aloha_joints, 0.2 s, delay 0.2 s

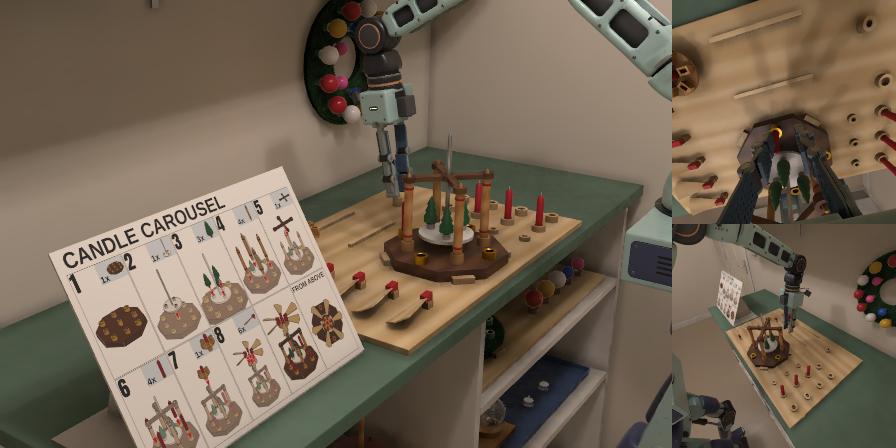R joints 1 46 4 75 -2 69 3, 580 15 129, -18 0 -98, -1 -100 0, 32. Torso joints 416. Base. Camera -272 1395 649, 55 -76 -35, -81 -59 0
[0.019, 0.803, 0.069, 1.311, -0.043, 1.207, 0.061, 0.23, 0.416, 0.000, 0.000, 0.000]

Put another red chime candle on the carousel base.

[0.184, 0.619, 0.053, 1.638, -0.043, 0.962, -0.105, 0.23, 0.416, 0.000, 0.000, 0.000]
